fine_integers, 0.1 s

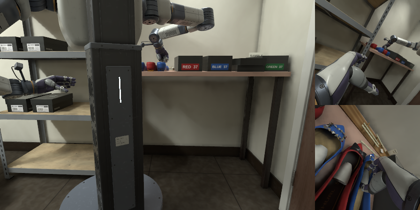R 388 -493 846, -21 -17 -96, 76 -64 -5, 32, tips 15 15 124, 15 79 125, 6 45 63, -10 42 56, -22 41 51. L 237 123 764, -30 -93 -23, -87 36 -34, 96, tips 15 12 123, 21 -106 124, 4 -106 125, -13 -107 122, -28 -104 102. Base. Camera -727 171 854, 85 -47 -21, -49 -87 0
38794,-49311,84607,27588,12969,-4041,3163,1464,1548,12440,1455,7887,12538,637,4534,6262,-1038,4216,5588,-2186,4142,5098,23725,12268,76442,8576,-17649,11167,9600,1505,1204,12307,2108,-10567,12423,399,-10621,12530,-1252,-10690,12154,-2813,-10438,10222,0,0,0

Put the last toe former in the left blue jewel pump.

38772,-49311,84514,27581,12986,-4044,1770,1552,1548,12440,1455,7787,12538,640,4455,6315,-1061,4244,5560,-2145,4139,5093,23732,12253,76436,8577,-17649,11165,9600,1505,1201,12308,2108,-10565,12424,399,-10618,12530,-1253,-10691,12154,-2813,-10436,10222,0,2,0
